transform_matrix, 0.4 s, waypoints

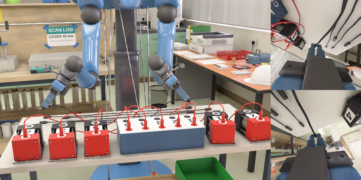R 490 -440 954, 8 -61 -79, 98 -9 17, 13. L 486 210 942, 34 59 -73, -94 19 -29, 13. Base. Camera 1793 -228 1399, -95 14 -29, 15 99 -1
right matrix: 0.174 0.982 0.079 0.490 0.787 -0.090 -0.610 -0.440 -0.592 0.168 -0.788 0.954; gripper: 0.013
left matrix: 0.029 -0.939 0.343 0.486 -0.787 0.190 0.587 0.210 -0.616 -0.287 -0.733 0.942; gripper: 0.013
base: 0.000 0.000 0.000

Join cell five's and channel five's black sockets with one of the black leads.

right matrix: 0.366 0.864 0.345 0.529 0.882 -0.204 -0.425 -0.385 -0.297 0.460 -0.837 1.015; gripper: 0.000
left matrix: 0.195 -0.842 0.504 0.521 -0.946 -0.025 0.324 0.141 -0.261 -0.539 -0.801 1.004; gripper: 0.000
